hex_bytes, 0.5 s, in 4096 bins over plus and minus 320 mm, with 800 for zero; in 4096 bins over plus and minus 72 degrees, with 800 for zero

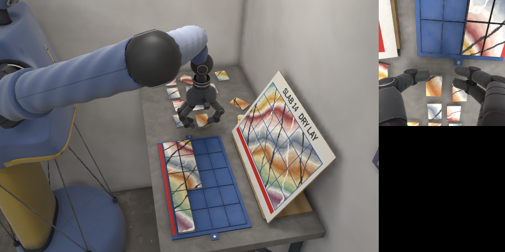R 32 918 1045, -1 100 -1, -98 -1 -17, 48, tips 0 -36 159, 15 35 161, -15 35 161. Base. Camera 1810, -1 66 75, 100 1 0

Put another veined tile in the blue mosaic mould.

68078583B800800800AE58008008008008008008008008008008007FF
